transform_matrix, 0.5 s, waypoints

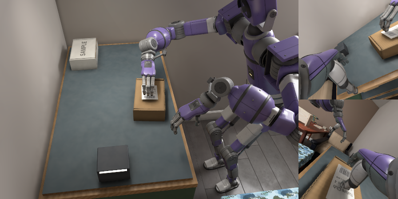R 555 -32 983, 12 39 -91, 28 87 41, 61, tips 15 11 124, 21 87 126, 4 87 126, -12 88 121. L 491 238 1011, 4 0 -100, -100 7 -4, 82, tips 15 2 125, 21 -95 125, 4 -95 125, -13 -96 122. Base. Camera 824 847 1796, -21 -69 -69, -96 28 0
right matrix: -0.953 0.278 0.122 0.555 0.303 0.871 0.387 -0.032 0.001 0.406 -0.914 0.983; gripper: 0.061; thumb: 0.015 0.011 0.124; index: 0.021 0.087 0.126; middle: 0.004 0.087 0.126; ring: -0.012 0.088 0.121
left matrix: -0.066 -0.997 0.039 0.491 -0.998 0.067 0.005 0.238 -0.007 -0.038 -0.999 1.011; gripper: 0.082; thumb: 0.015 0.002 0.125; index: 0.021 -0.095 0.125; middle: 0.004 -0.095 0.125; ring: -0.013 -0.096 0.122
base: 0.000 0.000 0.000

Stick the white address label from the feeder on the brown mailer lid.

right matrix: -0.953 0.277 0.123 0.555 0.303 0.868 0.394 -0.032 0.002 0.413 -0.911 0.993; gripper: 0.040; thumb: 0.015 0.021 0.125; index: 0.021 0.076 0.126; middle: 0.004 0.074 0.126; ring: -0.012 0.075 0.122
left matrix: -0.230 -0.968 0.102 0.507 -0.972 0.224 -0.069 0.226 0.044 -0.115 -0.992 1.006; gripper: 0.059; thumb: 0.015 -0.009 0.125; index: 0.021 -0.080 0.125; middle: 0.004 -0.082 0.125; ring: -0.013 -0.083 0.122
